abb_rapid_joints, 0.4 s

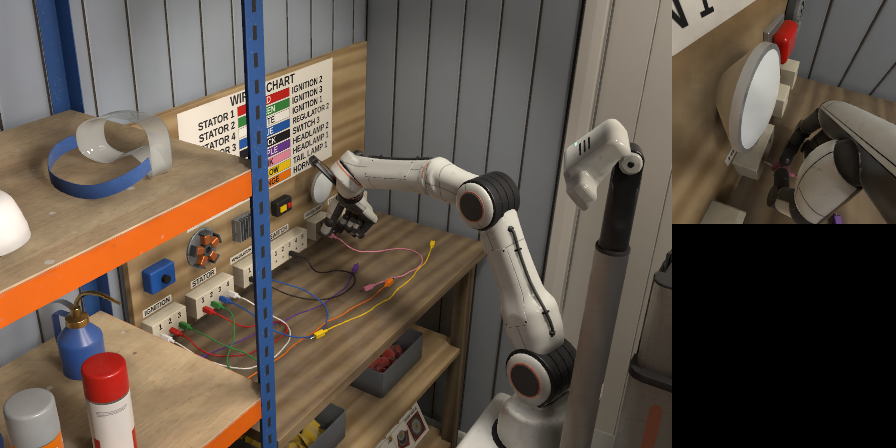R joints 16 24 81 -43 60 83, 747 -247 49, 41 17 -89, -4 -98 -21, 0, tips 27 53 154, 28 80 157, 10 64 89, -15 61 80, -31 60 72. Torso joints 277. Base. Camera -291 1284 1011, 50 -74 -45, -83 -56 1
MoveAbsJ [15.7,24.2,81.1,-42.7,60.0,83.1], vmax, fine, tool0;
g_MoveTo 0.0;
Set_thumb [27.4,53.3,154.3];
Set_index [27.7,80.0,157.1];
Set_middle [9.5,63.6,88.9];
Set_ring [-14.8,60.9,79.5];
Set_little [-31.3,59.8,72.3];
Set_torso [276.5];
Set_base [0.0,0.0,0.0];

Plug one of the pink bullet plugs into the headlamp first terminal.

MoveAbsJ [15.6,24.7,80.4,-42.7,60.1,83.0], vmax, fine, tool0;
Set_thumb [30.8,73.5,143.1];
Set_index [29.8,60.0,144.6];
Set_middle [9.5,63.6,88.8];
Set_ring [-15.1,61.3,79.0];
Set_little [-30.7,59.7,72.4];
